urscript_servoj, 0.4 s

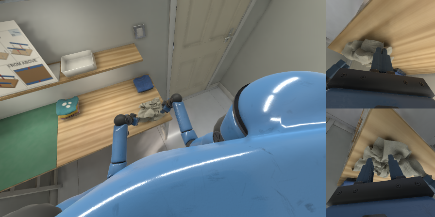R joints 9 -1 102 20 -86 -53, 489 -203 67, 30 30 -91, -71 70 0, 39. L joints -20 0 102 13 -78 -27, 482 16 80, 31 -34 -89, 74 68 -1, 3. Torso joints 767. Base. Camera 91 -27 856, 45 -20 -87, -41 -91 0
servoj([0.1582, -0.0248, 1.7811, 0.3537, -1.4965, -0.9261]) # right
rq_move(150) # right
servoj([-0.3546, 0.0006, 1.7814, 0.2209, -1.3559, -0.4710]) # left
rq_move(248) # left
set_torso([0.767])
set_base([0.000, 0.000, 0.0000])

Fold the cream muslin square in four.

servoj([-0.2006, -0.0526, 1.8419, 0.3184, -1.3825, -0.6592]) # left
rq_move(241) # left
set_base([0.000, 0.000, -0.0001])
